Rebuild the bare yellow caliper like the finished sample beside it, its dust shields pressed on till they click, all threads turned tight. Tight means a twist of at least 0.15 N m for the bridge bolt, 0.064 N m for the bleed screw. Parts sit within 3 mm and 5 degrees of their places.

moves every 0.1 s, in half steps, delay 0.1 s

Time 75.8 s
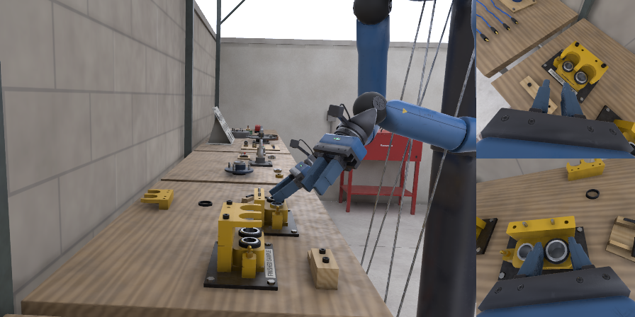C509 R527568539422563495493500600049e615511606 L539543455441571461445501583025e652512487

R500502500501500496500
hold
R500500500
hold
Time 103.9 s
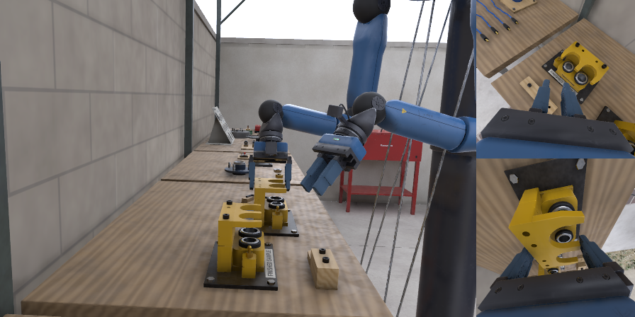C509 R524560530498590456600500497094e598513587 L538543455441571460444501583025e652512488

hold
hold
hold
hold
R501482502 L502506499514486502500
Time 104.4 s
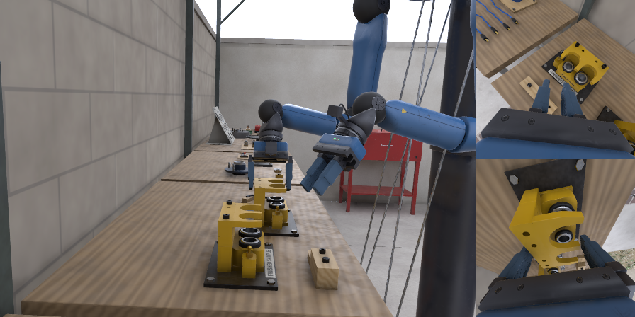C509 R524560530499590456600500497094e598513587 L538543455441571460444501583025e652512488

R498462506499502502500 L503512495530468506500
R488450524500506506500 L504516491542454507500
R476446545501510511500 L506520491550442507500
R462452569502518517500 L506522491550436507500
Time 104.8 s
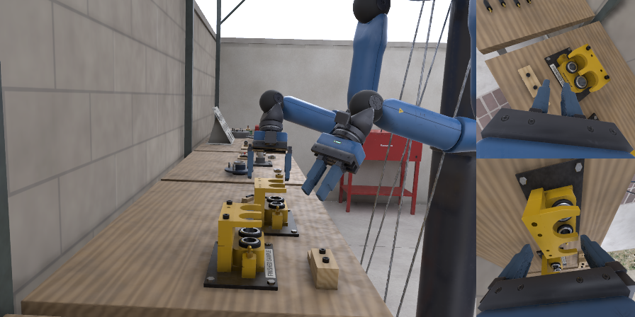C509 R522551533494590457600503494094e599513587 L539546454449578464425479563025e648512488

R451464586504526524500 L506522491548434506500
R448478596508530527500 L506520491547432504500
R447488602510532525500 L508522492545430501500
R446494604510532525500 L506522491541428500500
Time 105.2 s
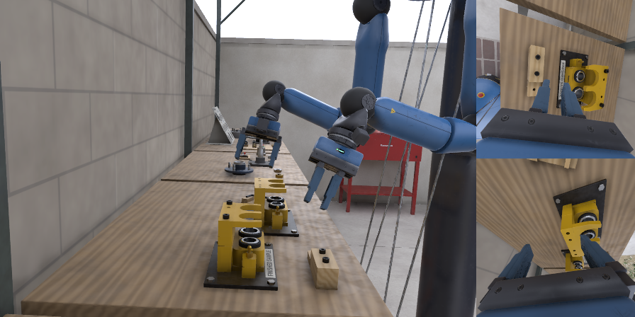C509 R511544553471588463595521475094e604514589 L541551452462588472408462507025e641513487

R444498603512530524500 L506522491539426500500
R446500604517530523500 L507520489535424499500
R446500604517530523500 L506520491534424496500
R448500606517528523500 L506520493533424494500
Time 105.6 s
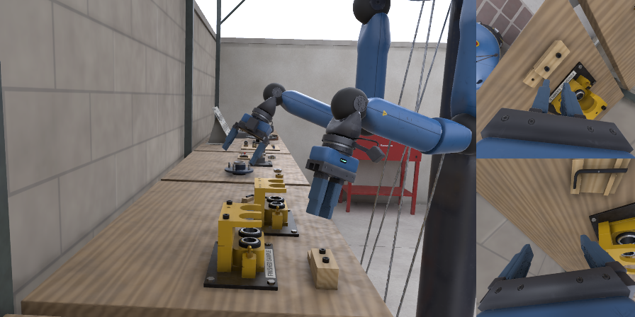C509 R499544575449584481581540458094e607514589 L542555450476595481422469446025e633514485

R447500608519526521500 L506520491529422493500
R448498606522526520500 L506518491525422490500
R450498605522526518500 L506518491524422488500
R453498601520524518500 L506518493520424487500
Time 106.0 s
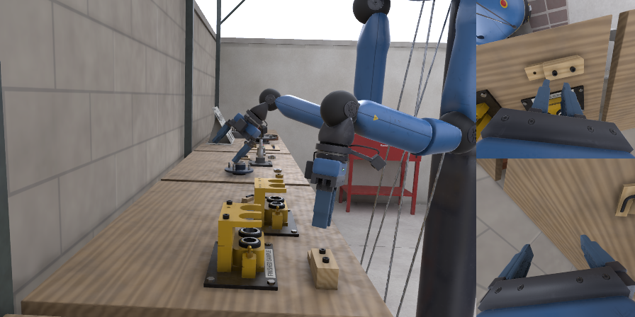C509 R488543599435576504564558450094e605514589 L544560448490599492466489407025e624513482

R457498596521520516500 L505520495516434488500
R466498574518516511500 L505526497508458492500
R477498550513510507500 L503532497503482497500
R489498526 L502522499
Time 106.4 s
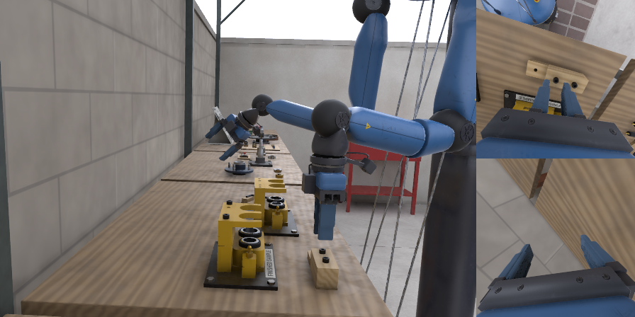C509 R479543617429567522551570451094e600514589 L545566447500600500506500400025e618512479

hold
L500500500500500500500
hold
hold
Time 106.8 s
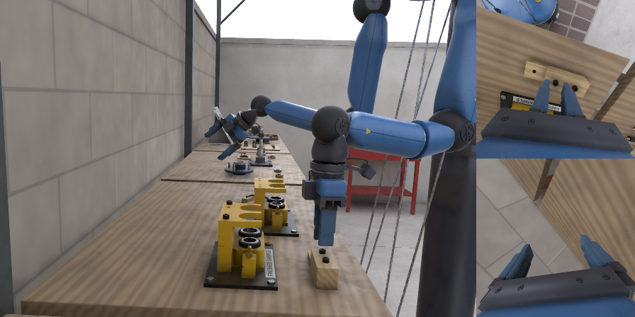C509 R479543619429566524550571451094e598513590 L545567447500600500507500400025e618512479

hold
hold
R500500500 L500512500
L500524500
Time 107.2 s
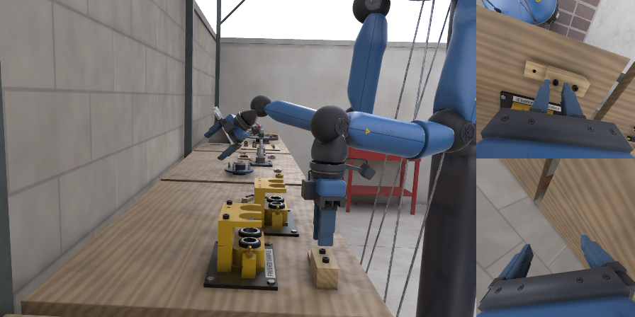C509 R479543619429566524550571451094e598513590 L545568447500600500507500400025e618512479

L502526501
L500520500
L500510500
L500502500
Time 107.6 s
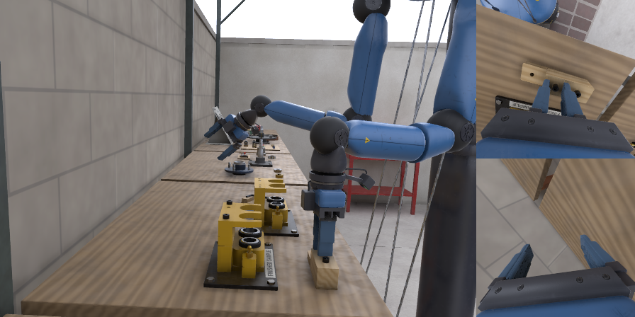C509 R479543619429566524550571451094e598513590 L545573447500600500507500400025e618512479

hold
L502500501500500500475
hold
hold
hold
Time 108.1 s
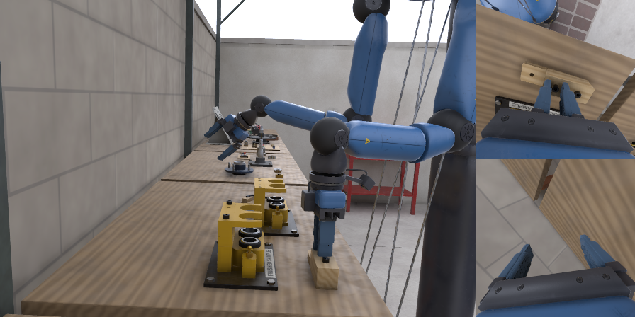C509 R479543619429566524550571451094e598513590 L545573447500600500507500400014e618512479

hold
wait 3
L500484500
L500466500
L498448499
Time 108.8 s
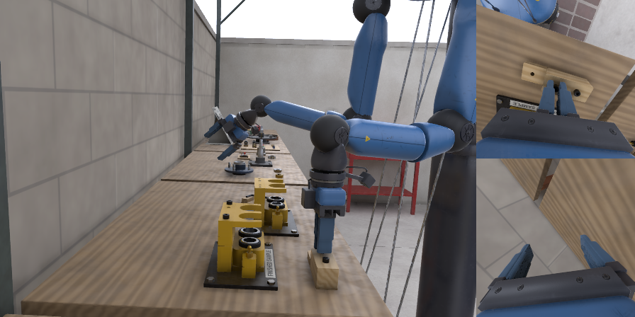C509 R479543619429566524550571451094e598513590 L545571447500600500507500400011e618512479

L499438504500498500500
L495434517499486502500
L489434534499472504500
L482434553500456508500
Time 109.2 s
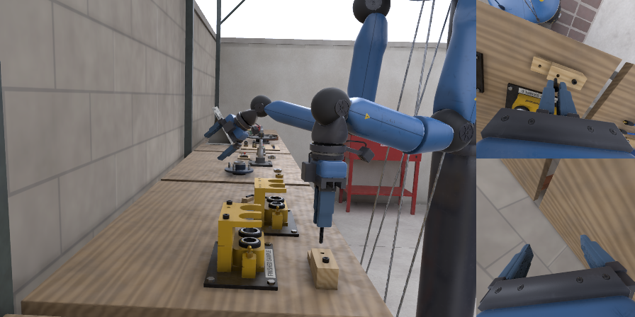C509 R479543619429566524550571451094e598513590 L544557449498600499514499401011e618512479

L479432567501444511500
L478440579503440511500
L476450587505440512500
L475464591508442510500
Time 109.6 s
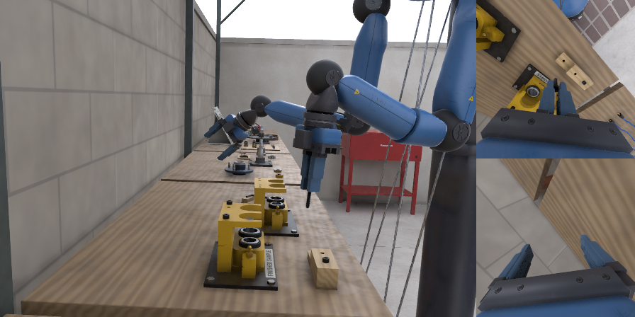C509 R479543619429566524550571451094e598513590 L539543465491600498553503416011e618512482

L472476594510444509500
L471488598511444505500
L472496600514442504500
L472500600514442502500
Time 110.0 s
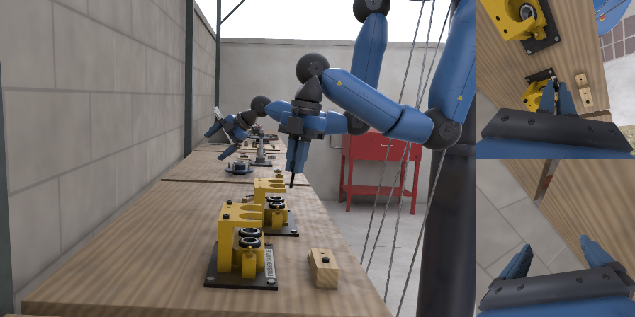C509 R479543619429566524550571451094e598513590 L533539486487599499584511446011e615512485

L472502600513442499500
L474502599511440497500
L474500599512440495500
L474500599510438492500
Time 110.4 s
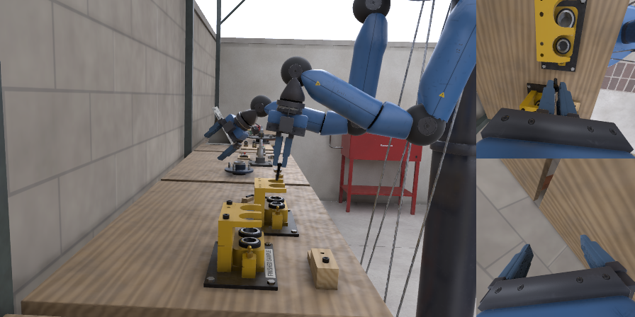C509 R479543619429566524550571451094e598513590 L527539508487599502599513489011e608510490

L474500599508436492500
L476500599506436491500
L477500597503434488500
L478504593501434488500
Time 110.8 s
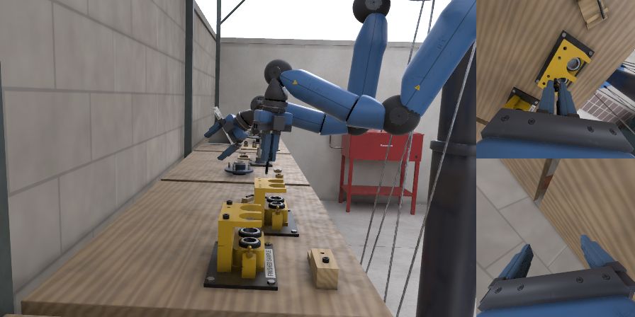C509 R479543619429566524550571451094e598513590 L521539530493600502593505537011e598505499

L480508586501440490500
L488520555500454494500
L495530519499470498500
L500524500
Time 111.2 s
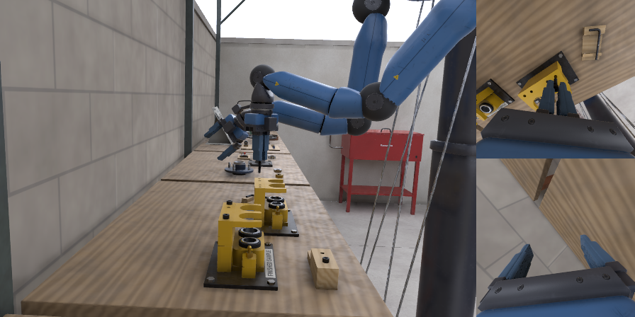C509 R478543619429566524550571451094e598513590 L517543545500600500571500570011e588497509

hold
hold
L500500500
hold
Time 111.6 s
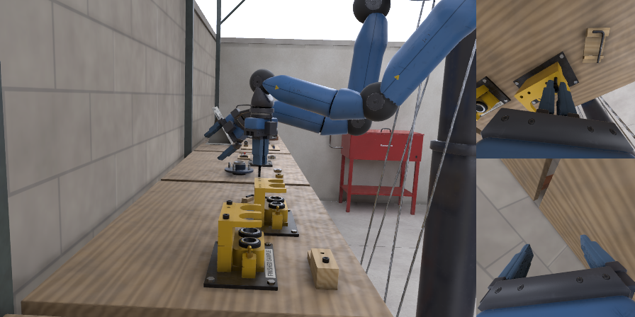C509 R479543619429566524550571451094e598513590 L517545545500600500569500573011e588497509

hold
hold
hold
L502508499
L502518499500498500500
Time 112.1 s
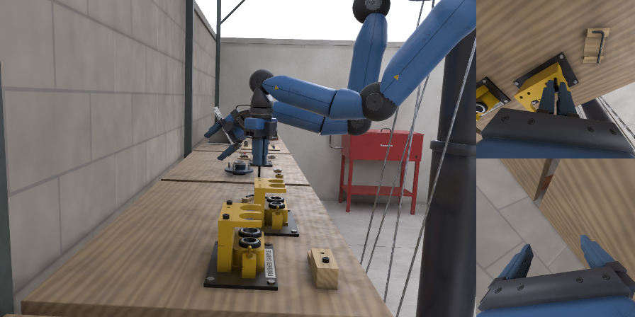C509 R479543619429566524550571451094e598513590 L517545545500600500569500573011e588497509

L502528501
L502532501
L500532500
L500526500
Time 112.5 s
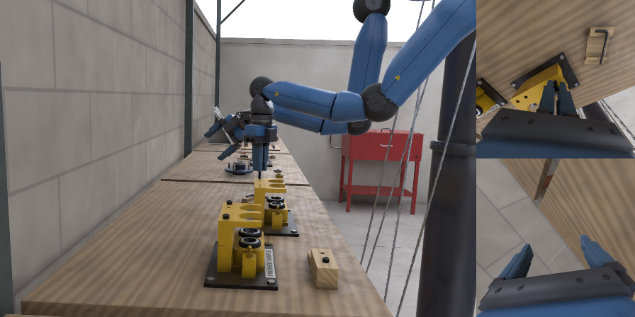C509 R479543619429566524550571451094e598513590 L518551545500600500568500573011e588498509

L500514500
L502504501
hold
hold
